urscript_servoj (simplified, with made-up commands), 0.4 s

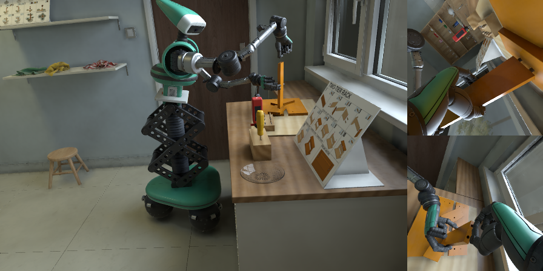R joints 94 39 -52 76 92 -87 -24, 606 -165 1055, 0 1 -100, 50 86 0, 0, tips 17 40 106, 20 51 108, 6 44 72, -9 40 64, -21 39 58. L joints 46 9 -46 85 92 -26 -149, 602 -166 907, 86 -51 0, 51 86 -1, 54, tips 14 -11 124, 23 -80 125, 6 -80 126, -10 -43 56, -22 -42 51. Torso joints 187. Base. Camera 184 -1836 1291, -2 93 -36, 100 -1 -9
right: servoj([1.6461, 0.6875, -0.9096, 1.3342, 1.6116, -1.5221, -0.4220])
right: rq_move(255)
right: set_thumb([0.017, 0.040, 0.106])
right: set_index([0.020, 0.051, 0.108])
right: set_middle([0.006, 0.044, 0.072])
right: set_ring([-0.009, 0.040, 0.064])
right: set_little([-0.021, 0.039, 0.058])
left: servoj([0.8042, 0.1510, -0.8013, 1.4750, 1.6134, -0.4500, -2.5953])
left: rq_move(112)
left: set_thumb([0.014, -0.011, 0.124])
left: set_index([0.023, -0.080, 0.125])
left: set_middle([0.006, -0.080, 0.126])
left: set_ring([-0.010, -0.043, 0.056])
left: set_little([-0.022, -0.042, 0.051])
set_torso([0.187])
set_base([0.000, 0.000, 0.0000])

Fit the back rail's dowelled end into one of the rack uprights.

right: servoj([1.6237, 0.6873, -0.9130, 1.3348, 1.5999, -1.4997, -0.4333])
right: set_thumb([0.017, 0.041, 0.106])
right: set_index([0.020, 0.048, 0.106])
right: set_middle([0.006, 0.044, 0.069])
right: set_ring([-0.010, 0.040, 0.061])
right: set_little([-0.021, 0.040, 0.055])
left: servoj([0.8042, 0.1503, -0.8006, 1.4712, 1.6156, -0.4525, -2.5983])
left: rq_move(151)
left: set_thumb([0.018, -0.042, 0.118])
left: set_index([0.022, -0.064, 0.124])
left: set_middle([0.005, -0.066, 0.122])
left: set_ring([-0.011, -0.042, 0.056])
set_base([0.000, 0.000, 0.0004])
